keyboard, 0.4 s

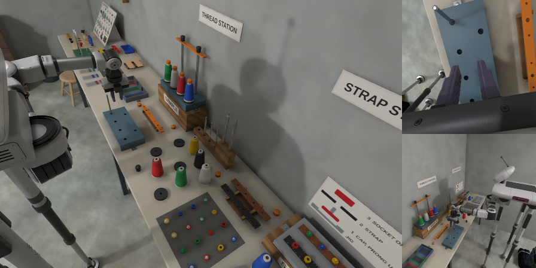R -367 639 946, -12 97 20, 84 0 54, 26. Base. Camera 830, 5 67 74, 100 -8 0

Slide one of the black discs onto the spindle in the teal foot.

> d68 f29 s56 i3 j2 z50
